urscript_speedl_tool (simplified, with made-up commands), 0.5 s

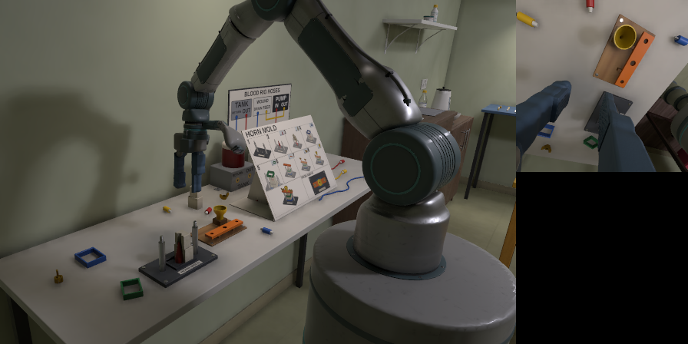R -155 398 995, 1 98 -19, 86 -11 -50, 44. Base. Camera 542, 2 33 94, 100 -5 0

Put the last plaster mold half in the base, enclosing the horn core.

speedl(in_tool([0.199, -0.163, -0.010, 0.16, 0.99, 0.07]), a=5)
rq_move(130)
set_base([0.000, 0.000, 0.000])
